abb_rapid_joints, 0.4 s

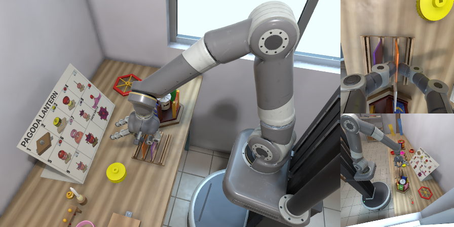R joints 20 12 33 123 -23 48 0, 501 82 123, 10 2 -99, 99 12 10, 0, tips 0 -13 176, 30 121 161, 0 10 178, -30 124 158. Torso joints 680. Base. Camera 190 511 970, 25 -55 -79, -92 -38 -2
MoveAbsJ [19.6,11.9,32.7,123.2,-22.6,47.9,-0.2], vmax, fine, tool0;
g_MoveTo 0.0;
Set_thumb [0.0,-13.1,175.5];
Set_index [30.3,120.6,160.7];
Set_middle [0.0,9.5,177.7];
Set_ring [-30.3,123.8,157.7];
Set_torso [680.1];
Set_base [0.0,0.0,0.0];

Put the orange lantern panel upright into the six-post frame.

MoveAbsJ [20.5,9.1,33.2,121.6,-21.1,52.4,-4.0], vmax, fine, tool0;
Set_thumb [0.0,-0.1,169.6];
Set_index [30.3,110.4,168.6];
Set_middle [0.0,-10.5,167.7];
Set_ring [-30.3,110.7,168.2];
